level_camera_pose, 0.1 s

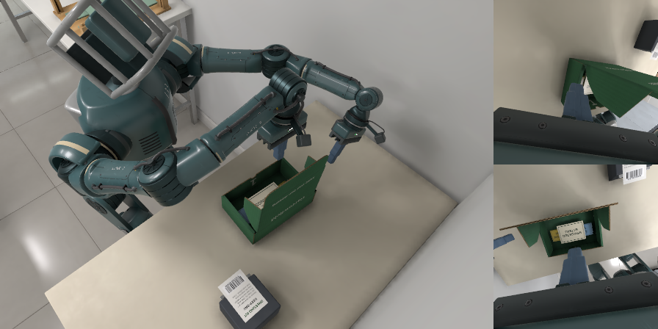R 98 718 531, 1 100 -6, -78 -3 -63, 0. L 280 885 640, -36 86 -36, -69 -50 -52, 0. Base. Camera 1046, 2 82 57, 100 -3 0
R525679383501600494422497437000 L570721410464586464431450448000 B500500500

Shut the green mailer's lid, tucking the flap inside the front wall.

R533679378499600497422497437000 L570721410465586464431450447000
